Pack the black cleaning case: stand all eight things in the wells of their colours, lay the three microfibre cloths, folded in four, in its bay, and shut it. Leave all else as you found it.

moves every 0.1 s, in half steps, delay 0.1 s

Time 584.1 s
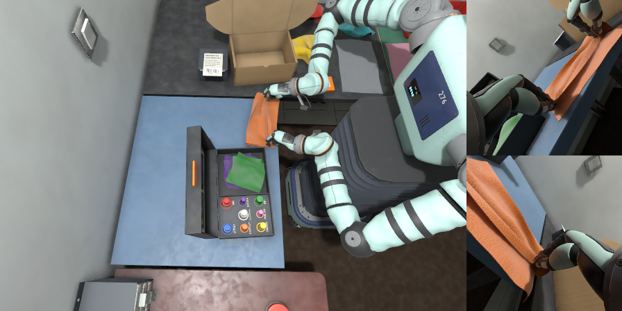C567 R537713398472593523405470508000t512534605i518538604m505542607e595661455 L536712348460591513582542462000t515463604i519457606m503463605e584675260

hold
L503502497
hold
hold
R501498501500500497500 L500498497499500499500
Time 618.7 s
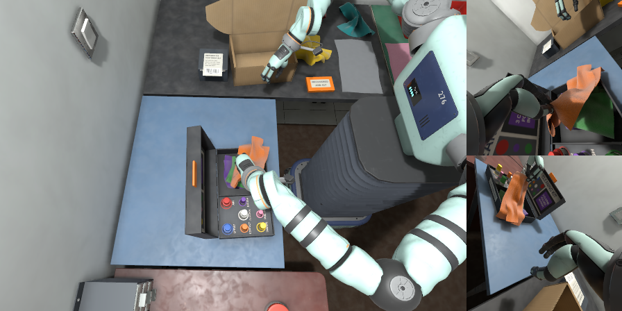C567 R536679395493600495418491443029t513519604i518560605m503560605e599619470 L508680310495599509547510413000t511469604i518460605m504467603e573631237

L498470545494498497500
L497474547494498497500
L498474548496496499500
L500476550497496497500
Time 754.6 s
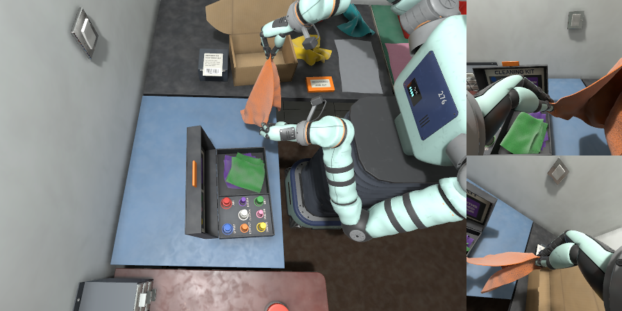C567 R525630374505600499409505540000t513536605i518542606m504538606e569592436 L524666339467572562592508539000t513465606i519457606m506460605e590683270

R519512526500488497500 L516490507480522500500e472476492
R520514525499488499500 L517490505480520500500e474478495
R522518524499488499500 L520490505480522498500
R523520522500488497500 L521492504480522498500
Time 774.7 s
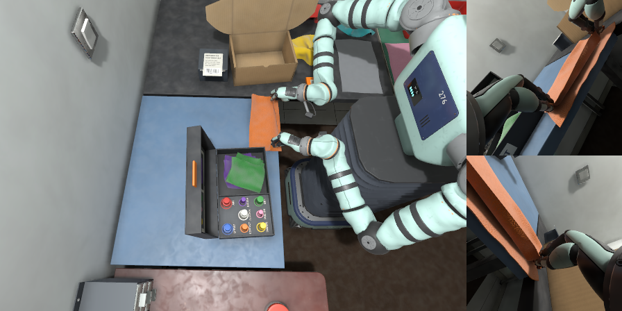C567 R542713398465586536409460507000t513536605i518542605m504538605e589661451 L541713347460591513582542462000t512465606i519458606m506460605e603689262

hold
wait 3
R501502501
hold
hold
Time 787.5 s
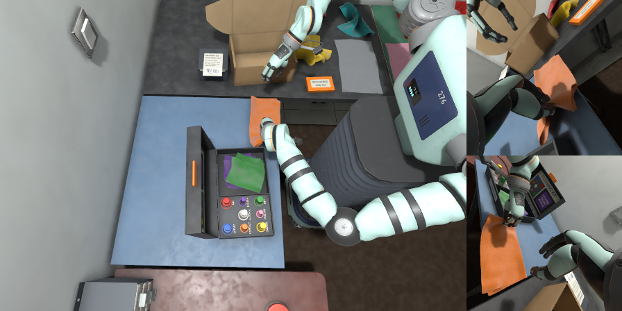C567 R536679395493600495418492443029t513519605i517560605m504560605e597610468 L531706354499600502517503401000t512472605i518460605m503461606e568658266

L496462507499498499500
L494462506497498500500
L494462506497496500500
L496466507
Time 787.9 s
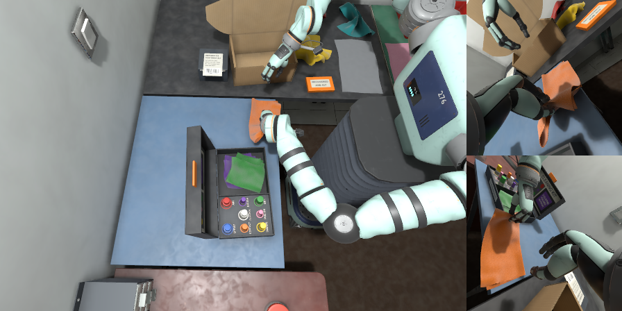C567 R536679395493600495418492443029t513519605i517560605m504560605e597610468 L530697356500600501519501402000t512472605i518460605m503461606e565653267

L497472506500498500500
L500480503500498500500
L500488500
hold
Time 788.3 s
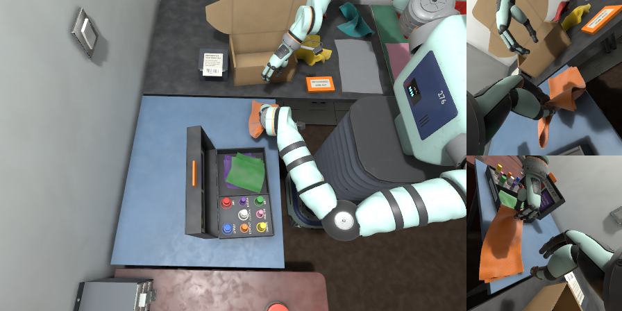C567 R536679395493600495418492443029t513519605i517560605m504560605e597610468 L529691357500600500521500402000t512472605i518460605m503461606e563648268

hold
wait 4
L500496500
L497490503500498500500
L492482509500494500500
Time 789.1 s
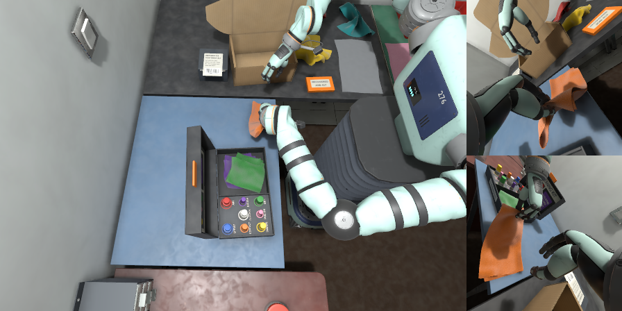C567 R536679395493600495418492443029t513519605i517560605m504560605e597610468 L528691358500600500521500402000t512472605i518460605m503461606e563648268

L488472513500494500500
L483464517500492500500
L481460520500490500500
L479458519499490501500
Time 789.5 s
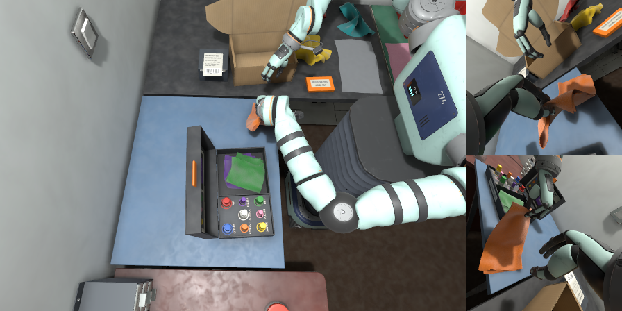C567 R536679395493600495418492443029t513519605i517560605m504560605e597610468 L525683361500600500527500404000t512472605i518460605m503461606e561644272

L479458519499492501500
L479462519501492501500
L478466515501490501500
L476472513500490500500
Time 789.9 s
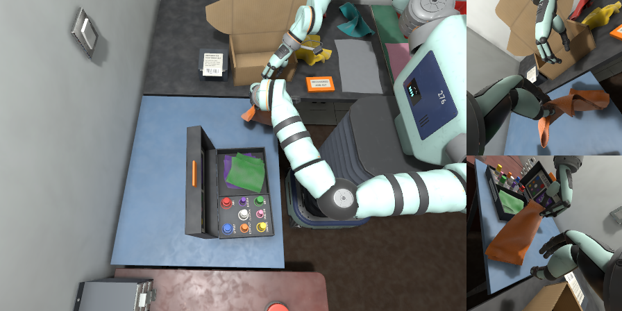C567 R536679395493600495418492443029t513519605i517560605m504560605e597610468 L519674366500600500533500406000t512472605i518460605m503461606e558637278

L475476512500492500500
L475480509501490501500
L475482509501490501500
L475484509501492501500
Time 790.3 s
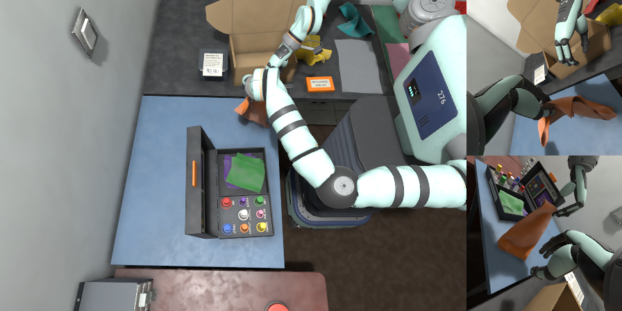C567 R536679395493600495418492443029t513519605i517560605m504560605e597610468 L514669368501600500539500408000t512472605i518460605m503461606e557633283

L475484509500492503500
L476486508499492501500
L480488506500492500500
L489492503
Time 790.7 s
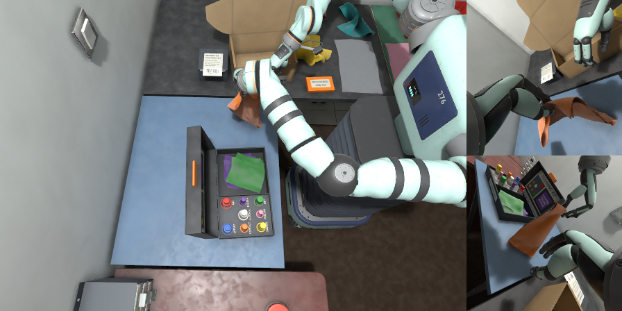C567 R536679395493600495418492443029t513519605i517560605m504560605e597610468 L507666371501600499545499411000t512472605i518460605m503461606e557630289

L493494502501498501500
hold
hold
hold
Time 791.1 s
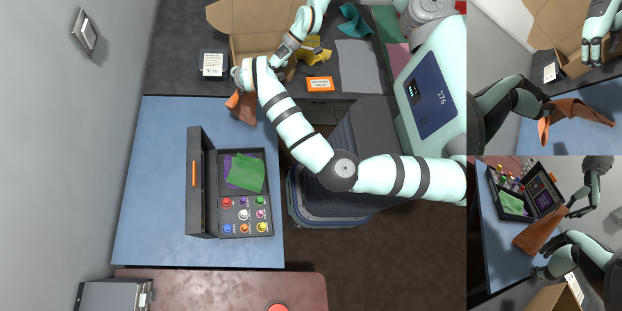C567 R536679395493600495418492443029t513519605i517560605m504560605e597610468 L505664372500600500547500412000t512472605i518460605m503461606e557628291

hold
hold
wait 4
L503502494
L500504492
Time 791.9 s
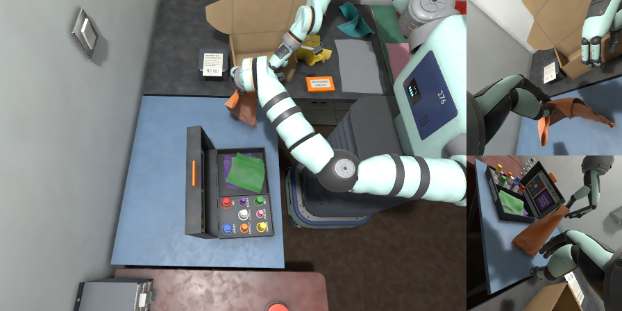C567 R536679395493600495418492443029t513519605i517560605m504560605e597610468 L505665372500600500547500412000t512472605i518460605m503461606e557629291

L500508486
L498512482
L495514476
L497514472
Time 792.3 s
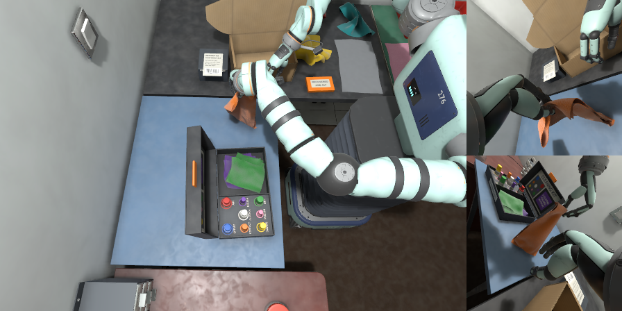C567 R536679395493600495418492443029t513519605i517560605m504560605e597610468 L505666369500600500547500412000t512472605i518460605m503461606e557630289

L497516472
L498516470
L499518469
L499518469500502500500
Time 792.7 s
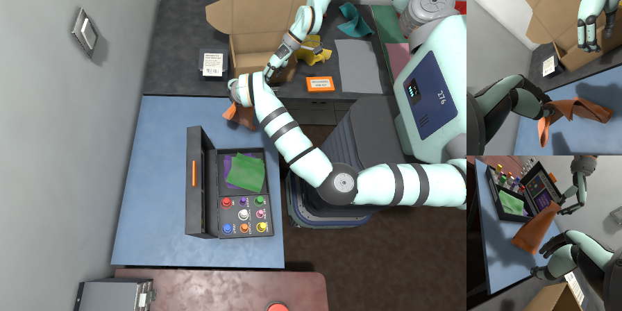C567 R536679395493600495418492443029t513519605i517560605m504560605e597610468 L503669363500600500547500412000t512472605i518460605m503461606e557632284

L501518467
L502516466500504500500
L502518466
L504520470500502500500
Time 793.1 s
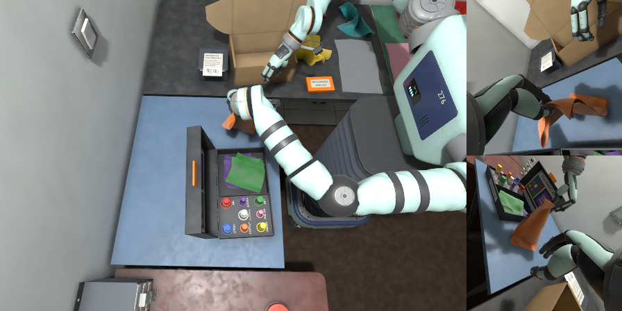C567 R536679395493600495418492443029t513519605i517560605m504560605e597610468 L503673356500600500545500411000t512472605i518460605m503461606e558635278

L504520470501504501500
L504522470503504500500
L504524470504504501500
L505524472506504503500
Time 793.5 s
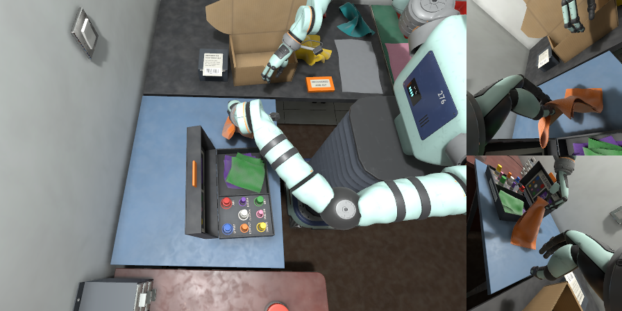C567 R536679395493600495418492443029t513519605i517560605m504560605e597610468 L503678350500600501543501410000t512472605i518460605m503461606e559639272

L506524470504504501500
L506524473504504501500
L506524473506504503500
L505526472506504503500
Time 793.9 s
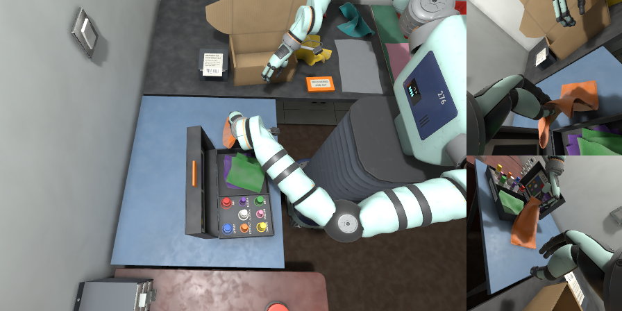C567 R536679395493600495418492443029t513519605i517560605m504560605e597610468 L504683344498600505540505408000t512472605i518460605m503461606e562644266

L505526472506506503500
L506524470506506503500
L508522472507506501500
L508522472507506501500
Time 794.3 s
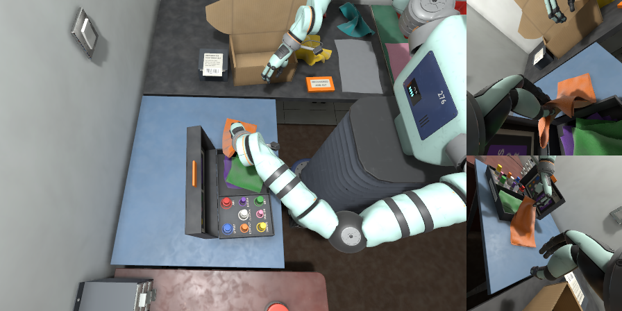C567 R536679395493600495418492443029t513519605i517560605m504560605e597610468 L505688338496599509536510407000t512472605i518460605m503461606e565649261

L506524470504506501500
L506522470504506501500
L506518470506506503500
L506514470504506501500
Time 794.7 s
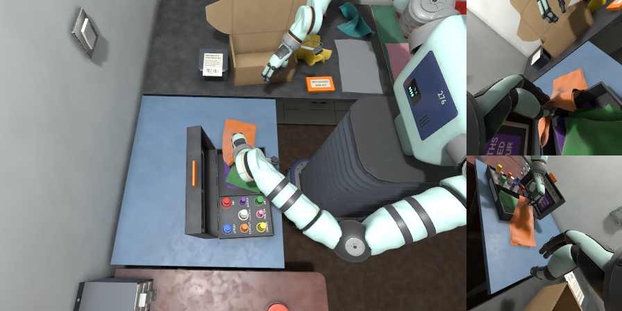C567 R536679395493600495418492443029t513519605i517560605m504560605e597610468 L506693332496599514531515406000t512472605i518460605m503461606e569653257

L505508469
L505506469500502500500
L504504470
L505502469500502500500
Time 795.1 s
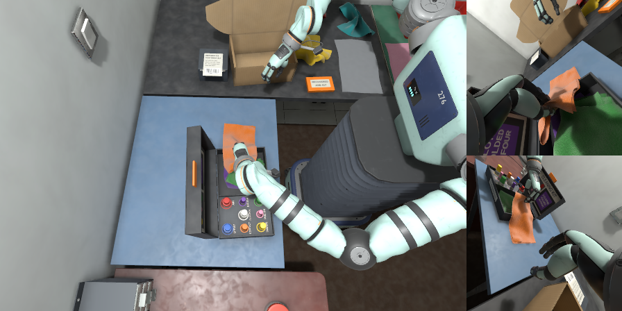C567 R536679395493600495418492443029t513519605i517560605m504560605e597610468 L507695326495599516528517406000t512472605i518460605m503461606e572655253

L505502469
L504502467500502500500
L504502467500502500500
L505502469500504500500
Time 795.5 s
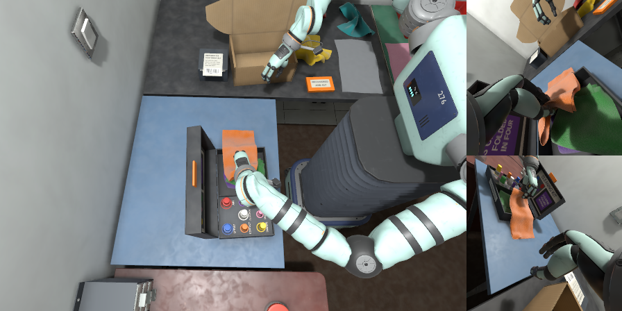C567 R536679395493600495418492443029t513519605i517560605m504560605e597610468 L507695319496599516527517405000t512472605i518460605m503461606e574655249

L505500469
L504502470
L504502470500502500500
L505500469
